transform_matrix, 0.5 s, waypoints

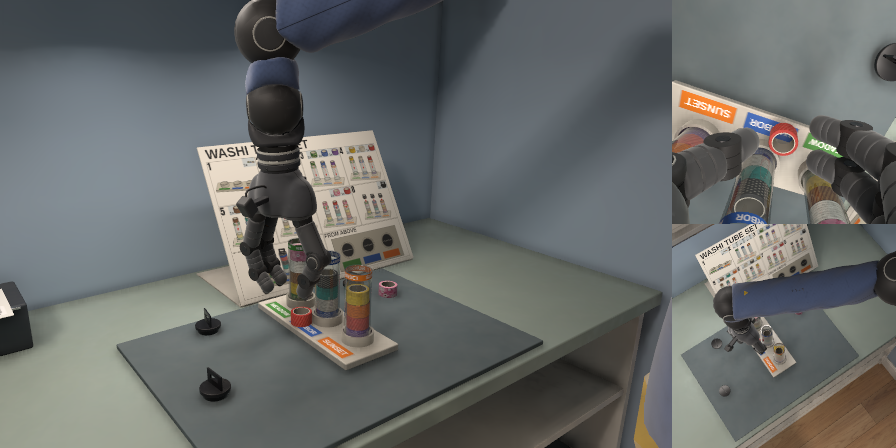R 826 -14 103, 3 -7 -100, 91 42 0, 39, tips 0 -32 177, 15 30 178, -15 30 178. Base. Camera 80 304 442, 84 -45 -29, -47 -88 1
matrix: -0.419 0.908 0.029 0.826 0.905 0.420 -0.070 -0.014 -0.076 -0.003 -0.997 0.103; gripper: 0.039; thumb: 0.000 -0.032 0.177; index: 0.015 0.030 0.178; middle: -0.015 0.030 0.178
base: 0.000 0.000 0.000

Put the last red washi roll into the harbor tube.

matrix: -0.280 0.959 0.039 0.834 0.957 0.282 -0.073 -0.040 -0.081 0.017 -0.997 0.047
